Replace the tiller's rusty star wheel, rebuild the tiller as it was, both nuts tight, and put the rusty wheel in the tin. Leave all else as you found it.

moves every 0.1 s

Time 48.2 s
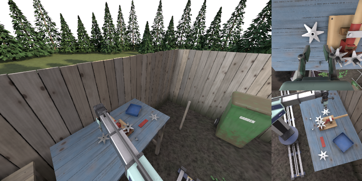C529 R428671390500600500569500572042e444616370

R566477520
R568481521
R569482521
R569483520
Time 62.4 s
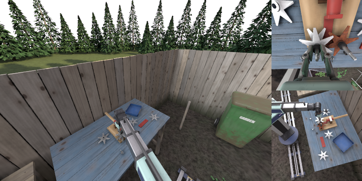C529 R464686389500600500569500572023e476629367

R500466500
R500452500
R501446499
R501443499
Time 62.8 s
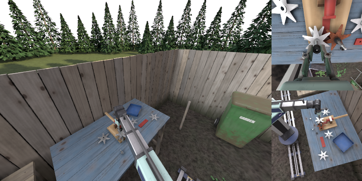C529 R464674389500600500569500572023e476619367

R504447497
R512470490
R521498481
R528526475
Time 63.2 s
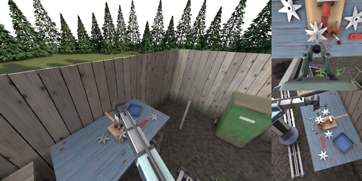C529 R467662387500600500569500572023e479609365

R531543472
R530553473
R528557474
R523561479
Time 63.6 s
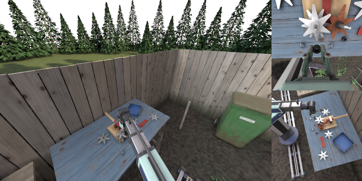C529 R476677379500600500569500572023e487622356

R518564484
R511566490
R506565494
R502549497
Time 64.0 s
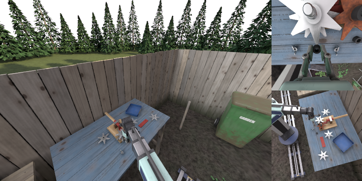C529 R481697375500600500569500572023e491638352

R501530499
R500513500
R500505500
hold
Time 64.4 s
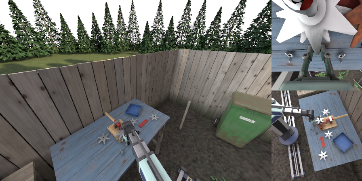C529 R481704374500600500569500572023e492645352

hold
R500501500500500500519
hold
hold
hold
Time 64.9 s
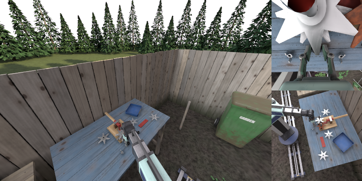C529 R481705374500600500569500572042e492645352

hold
hold
R500496500500500500504
R500479500
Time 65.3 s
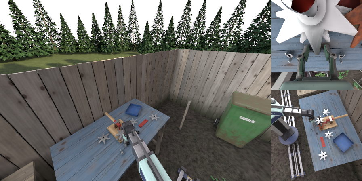C529 R481704374500600500569500572046e492645352

R500459500
R497443502
R493437506
R485440514
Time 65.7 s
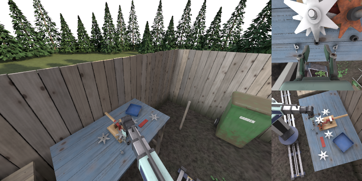C529 R480688375500600500569500572046e491633352

R476445522
R467453530
R462463535
R465488532
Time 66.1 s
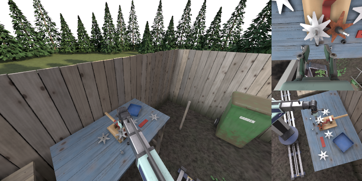C529 R470674384500600500569500572046e483620360

R471515526
R482538516
R491547508
R496539503
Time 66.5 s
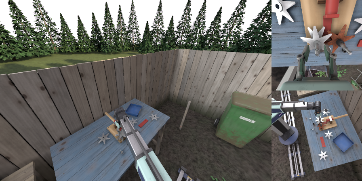C529 R465683389500600500569500572046e476626367

R499524500
R500511500
R500504500
hold
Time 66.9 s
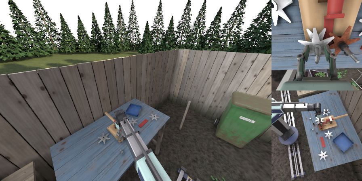C529 R464688389500600500569500572046e476631367

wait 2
R500500500500500500460
R500500500500500500460
R500500500500500500460
R500500500500500500465
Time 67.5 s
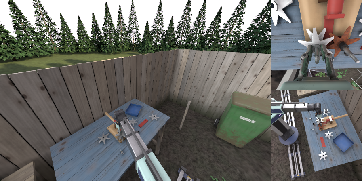C529 R464688389500600500569500572027e476631367

hold
hold
R500490500
R500472500
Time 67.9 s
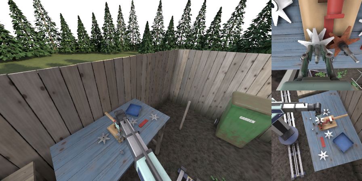C529 R464687389500600500569500572027e476631367

R500453500
R500441500
R500436499
R499435498
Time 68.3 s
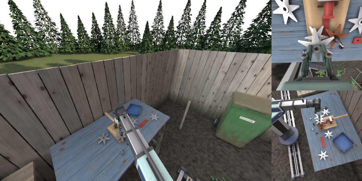C529 R464669389500600500569500572027e476617367

R492450489
R482477475
R473508462
R468532455
